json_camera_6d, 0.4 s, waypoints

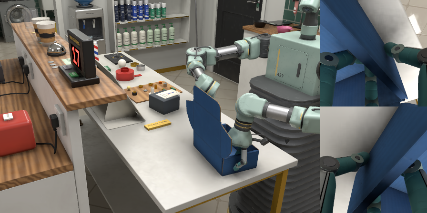R 189 143 1427, 0 91 42, 36 39 -85, 4, tips 0 -14 145, 5 5 143, -6 5 143. L 268 214 1250, -15 92 36, 36 39 -84, 15, tips 0 24 144, 6 -10 138, -7 -9 139. Base. Camera 1531, 0 -91 -42
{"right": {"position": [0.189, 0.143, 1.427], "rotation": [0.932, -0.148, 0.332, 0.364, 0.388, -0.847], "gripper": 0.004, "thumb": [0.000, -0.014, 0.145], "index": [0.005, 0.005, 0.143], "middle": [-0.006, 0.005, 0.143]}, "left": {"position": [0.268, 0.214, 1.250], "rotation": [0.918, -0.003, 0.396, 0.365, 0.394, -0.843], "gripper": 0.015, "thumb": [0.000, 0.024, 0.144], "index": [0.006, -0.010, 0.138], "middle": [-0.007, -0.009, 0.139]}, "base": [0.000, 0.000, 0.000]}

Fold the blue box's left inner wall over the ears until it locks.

{"right": {"position": [0.190, 0.141, 1.426], "rotation": [0.932, -0.151, 0.331, 0.364, 0.390, -0.846], "gripper": 0.007, "thumb": [0.000, -0.016, 0.145], "index": [0.007, 0.006, 0.143], "middle": [-0.008, 0.006, 0.144]}, "left": {"position": [0.269, 0.219, 1.245], "rotation": [0.931, -0.126, 0.343, 0.364, 0.392, -0.845], "gripper": 0.000, "thumb": [0.000, 0.000, 0.133], "index": [0.000, 0.004, 0.134], "middle": [0.002, 0.006, 0.132]}, "base": [0.000, 0.000, 0.000]}
